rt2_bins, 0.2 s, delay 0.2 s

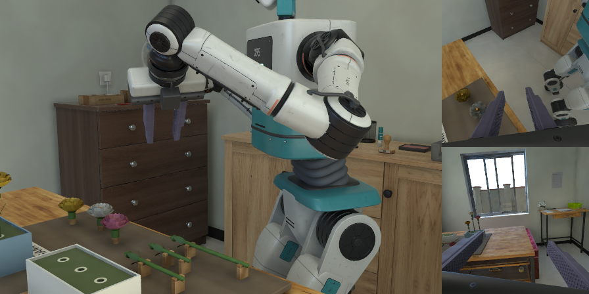R 349 -361 1073, 84 53 -7, 51 -83 -23, 128. L 426 251 1011, -2 -69 -72, -100 -5 7, 42. Camera 529 1156 1139, -23 -96 -17, -97 24 0

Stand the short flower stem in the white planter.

0 128 128 128 128 128 128 0 129 148 116 173 140 143 215
